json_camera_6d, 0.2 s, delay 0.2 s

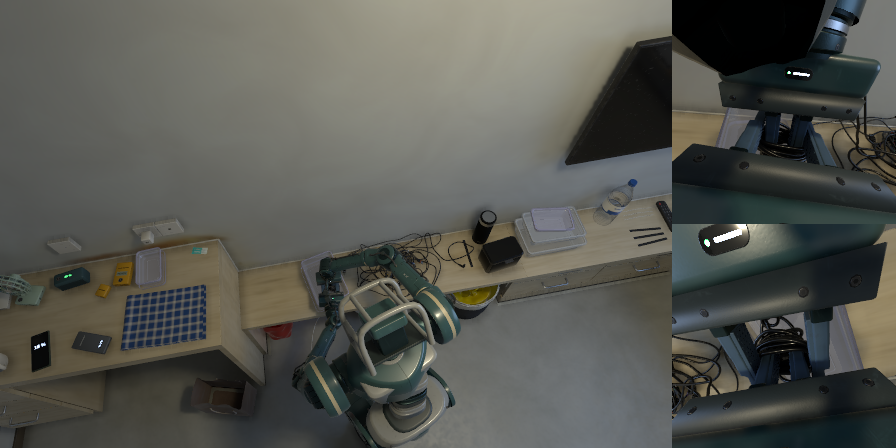R -26 284 2055, 6 50 87, -99 13 -1, 14. L -30 258 2031, -10 -79 60, 99 -6 9, 49. Base. Camera 1998, -7 -50 -86
{"right": {"position": [-0.026, 0.284, 2.055], "rotation": [0.121, 0.858, -0.500, -0.991, 0.134, -0.009], "gripper": 0.014}, "left": {"position": [-0.030, 0.258, 2.031], "rotation": [0.031, -0.605, -0.796, 0.994, -0.062, 0.086], "gripper": 0.049}, "base": [0.000, 0.000, 0.000]}

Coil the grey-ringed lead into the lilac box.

{"right": {"position": [-0.031, 0.275, 2.037], "rotation": [0.126, 0.852, -0.508, -0.989, 0.147, 0.000], "gripper": 0.008}, "left": {"position": [-0.036, 0.272, 2.048], "rotation": [-0.139, -0.610, -0.780, 0.984, -0.172, -0.041], "gripper": 0.049}, "base": [0.000, 0.000, 0.000]}
